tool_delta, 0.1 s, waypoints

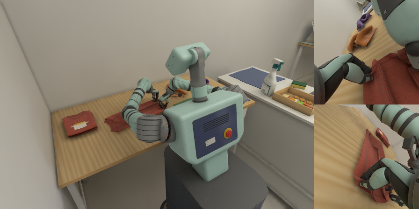R 17 727 1068, 0 100 1, -97 0 -24, 0, tips 11 27 105, 18 39 104, 4 41 105. L -41 728 1169, 0 100 1, -59 1 -81, 0, tips 12 -31 105, 18 -42 105, 6 -44 106. Base. Camera 1523, -2 55 84, 100 4 0

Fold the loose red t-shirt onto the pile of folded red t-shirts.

R504506480500501499500t506537481i497479487m501488493 L495510480499501499500t505464480i497522488m498512493 B500500500
